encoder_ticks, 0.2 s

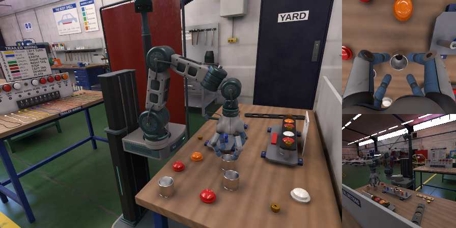R joints 55 -64 5 116 0 60 -36, 474 -83 84, 0 0 -100, 71 71 0, 68, tips 0 -44 157, 43 0 157, 0 43 157, -44 0 157. Torso joints 540. Base. Camera 642 -802 524, -48 80 -35, 87 49 -7
2671,1318,2103,3363,2048,2729,1643,68,0,-44,157,43,0,157,0,43,157,-44,0,157,540,0,0,2048

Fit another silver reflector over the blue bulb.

2673,1316,2123,3389,2048,2682,1644,68,0,-44,157,44,0,157,0,44,157,-44,0,157,540,0,0,2048
